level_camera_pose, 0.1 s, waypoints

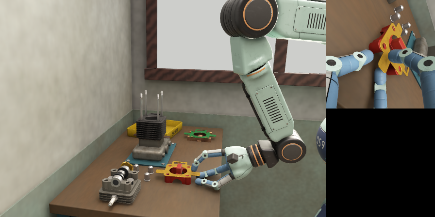R 105 388 766, -89 43 16, -5 -44 90, 24, tips 0 -20 146, 18 10 146, -16 9 146. Base. Camera 411, 0 25 97, 100 -1 0
R526597442411543516495456590024t500500500i500500500m500500500 B500500500

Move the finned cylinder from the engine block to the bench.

R527597441411543516495456590023t500501500i499500500
